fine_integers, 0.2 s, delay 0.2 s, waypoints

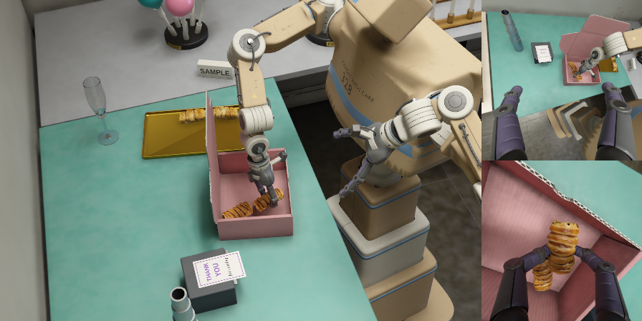R 369 -37 63, -8 9 -99, -8 99 9, 27, tips 0 -22 146, 0 21 146. L 307 241 451, 48 -47 -74, -42 -87 27, 126, tips 0 75 146, 0 -74 147. Base. Camera 902 1130 1628, -25 -63 -73, -90 44 -7
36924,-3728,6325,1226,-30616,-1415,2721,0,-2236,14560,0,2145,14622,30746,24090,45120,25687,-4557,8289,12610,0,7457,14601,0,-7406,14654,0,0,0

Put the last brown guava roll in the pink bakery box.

36654,-2989,3290,1631,-30564,-1573,1257,0,-2027,14502,0,1865,14544,30770,24087,45122,25683,-4570,8302,12610,0,7457,14601,0,-7406,14654,18,-23,2
